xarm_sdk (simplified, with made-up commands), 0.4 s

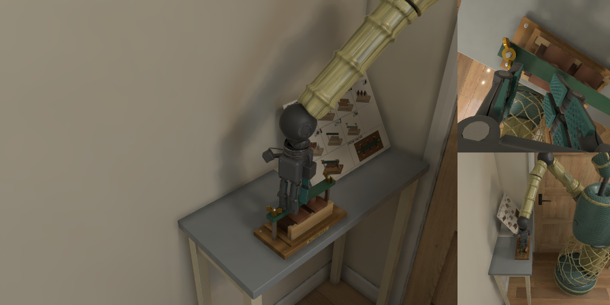R 675 48 142, 1 0 -100, -4 -100 0, 42. Camera 301 778 805, 53 -66 -53, -80 -59 -6
arm.set_servo_cartesian([674.7, 48.3, 141.5, 179.8, -0.7, -2.2])
arm.set_gripper_position(317)

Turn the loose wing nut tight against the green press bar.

arm.set_servo_cartesian([692.9, 80.2, 140.7, 179.7, -0.2, 3.4])
arm.set_gripper_position(318)
